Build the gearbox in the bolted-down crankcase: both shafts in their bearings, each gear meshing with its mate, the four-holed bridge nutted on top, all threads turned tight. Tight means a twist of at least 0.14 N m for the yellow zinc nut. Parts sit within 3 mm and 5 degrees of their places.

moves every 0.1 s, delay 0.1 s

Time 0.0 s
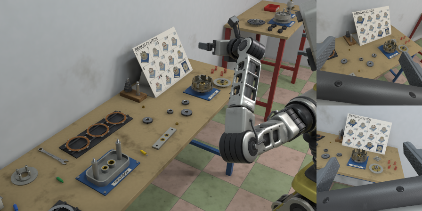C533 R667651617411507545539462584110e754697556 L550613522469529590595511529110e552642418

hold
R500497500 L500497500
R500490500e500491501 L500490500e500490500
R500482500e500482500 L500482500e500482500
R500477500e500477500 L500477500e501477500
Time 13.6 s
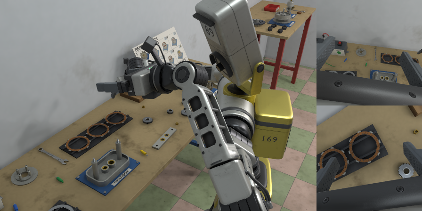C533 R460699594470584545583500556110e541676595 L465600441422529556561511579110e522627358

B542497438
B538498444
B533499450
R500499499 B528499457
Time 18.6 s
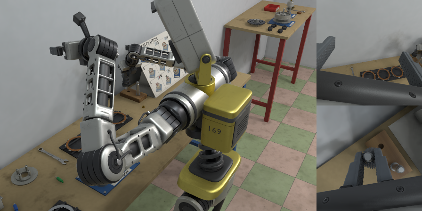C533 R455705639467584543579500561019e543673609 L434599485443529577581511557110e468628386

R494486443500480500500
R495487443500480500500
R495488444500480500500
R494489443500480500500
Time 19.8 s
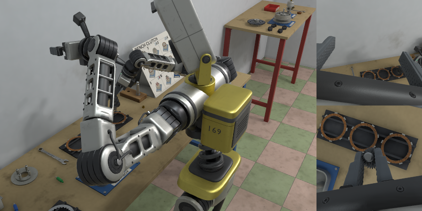C533 R448692564446584501502500600019e531675603 L434600485443529577581511557110e468628386

R496493442500480500500
R497493442500481500500
R498494443500481500500
R497494443499480501500
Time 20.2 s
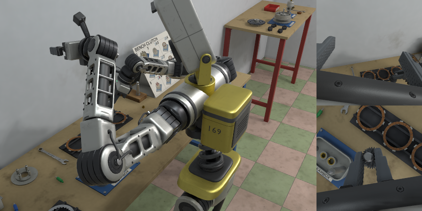C533 R447689539448584486473500596019e519674595 L434600485443529577581511557110e468628386

R497495443499480501500
R498496443500481500500
R498497443500481500500
R498498445499481500500
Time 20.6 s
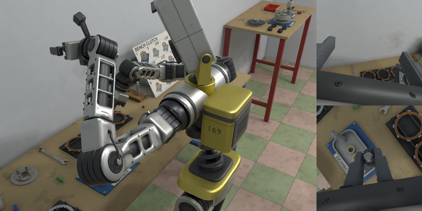C533 R445688517454584472449500586019e510673587 L434600485443529577581511557110e468628386

R498498450499483500500
R499498462500487501500
R500498475500491501500
R500499488
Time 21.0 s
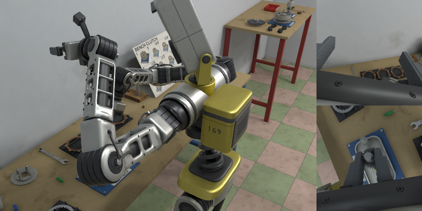C533 R445688496461584462429500571019e500671574 L433600485443529577581511557110e468628386

R500499497
hold
hold
R500509501
R501520501
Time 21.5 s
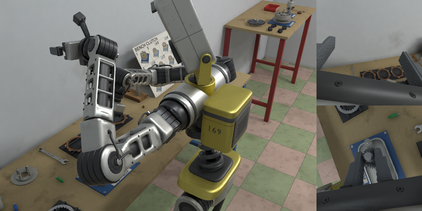C533 R444688495461584461429500570019e500671573 L434600485443529577581511557110e468628386

R501530501
R500534500e510521500
R500536500
R501534500
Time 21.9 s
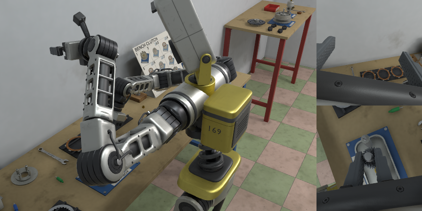C533 R444700495461584461429500570019e503677574 L434599485443529577581511557110e468628386

R501527501
R500519501
R500514500
R501512500
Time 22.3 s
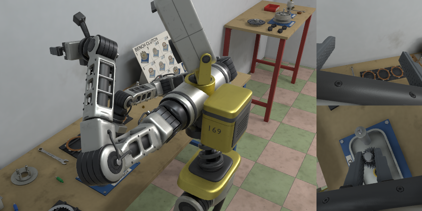C533 R444713495461584461429500570019e507684574 L434600485443529577581511557110e468628386

R501512500
R500510500
R500504500
hold
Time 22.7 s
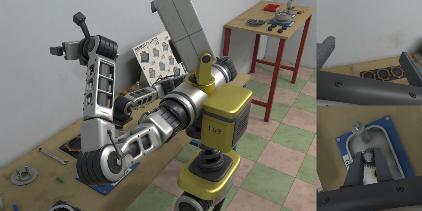C533 R445718495461584461429500570019e508686573 L434599485443529577581511557110e468628386

hold
R500502500500500499513
hold
hold
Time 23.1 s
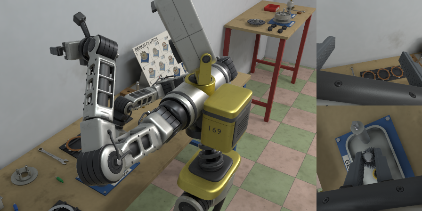C533 R445718495462584461429500570031e508686573 L434599485443529577581511557110e468628386

hold
R500498500
R500488500
R500477501500500501512
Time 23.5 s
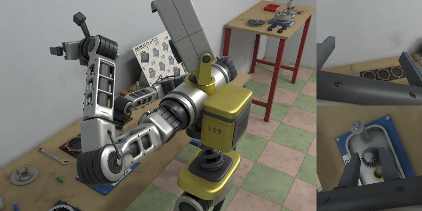C533 R445718495462584461429501570032e508686573 L434600485443529577581511557110e468628386

R501469507500501500500
R503468515500504500500
R505476531500508500500
R508488546500512500500
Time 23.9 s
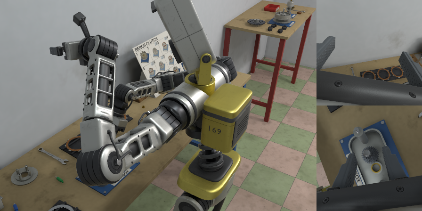C533 R446704502459584464434500575044e508680579 L434600485443529577581511557110e468628386

R509494553500514499500
R510496553500514499500
R510497553500514500500
R510497553501514500500
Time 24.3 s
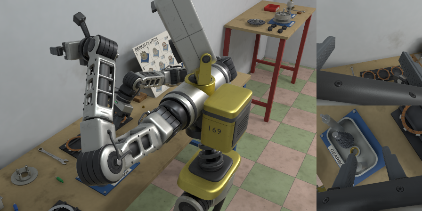C533 R450702526453584473451501587044e520680593 L434600485443529577582511557110e468628386

R510498553501514499500
R510498553500514499500
R510499553500514500500
R510500553500514500500
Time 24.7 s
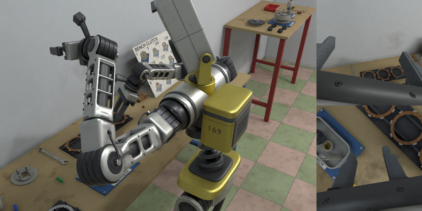C533 R455701549448584484471500596044e535678603 L434599485443529577582511557110e468628386

R510500553500514500500
R510501554500514499500
R510501554500514499500
R510502553501514500500
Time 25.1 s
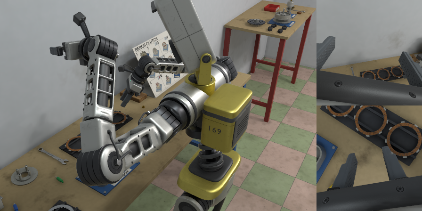C533 R459701570447584493489501599044e546676608 L434599485443529577581511557110e468628386

R511503553501514500500
R511503553500514500500
R511503554500514500500
R511504553500514499500
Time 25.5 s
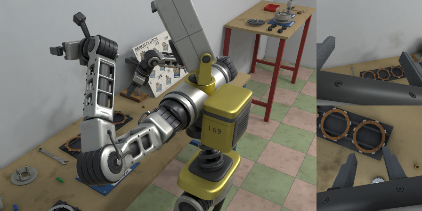C533 R464702596447584506513501599044e561673612 L434599485443529577581511557110e468628386

R511505553500514499500
R511505553501515500500
R511506553501515500500
R511507553500514500500
